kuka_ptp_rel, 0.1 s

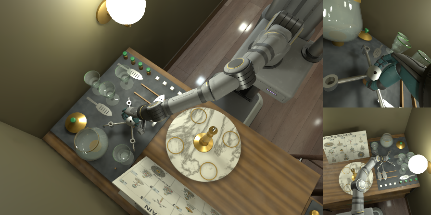R joints 2 83 -46 50 17 34 81, 620 -301 59, 26 0 -97, 0 -100 0, 46, tips 12 10 104, 20 68 105, 5 70 105. Torso joints 587. Base. Camera 770 -11 1044, -27 -21 -94, -61 79 0

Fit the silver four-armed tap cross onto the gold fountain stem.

GRIP(37.3)
SET_thumb({thumb_x 0.0, thumb_y 1.0, thumb_z 0.0})
SET_index({index_x 0.0, index_y -1.2, index_z 0.0})
SET_middle({middle_x 0.0, middle_y -1.4, middle_z 0.0})
